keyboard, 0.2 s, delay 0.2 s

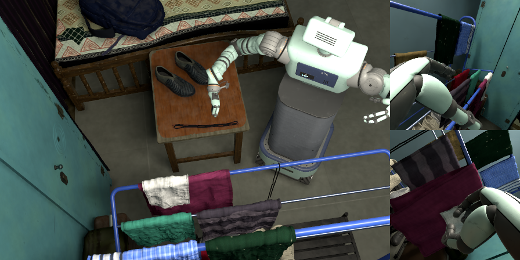R -21 1706 983, -22 84 -50, 15 -47 -87, 7, tips 14 26 91, 15 54 92, 5 37 62. L 548 1280 744, -81 49 32, 44 14 89, 81, tips 13 10 103, 18 -89 104, 3 -89 105. Camera 2578, -6 88 47, 100 7 0

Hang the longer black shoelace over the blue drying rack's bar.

R> d14 f43 w20 i2
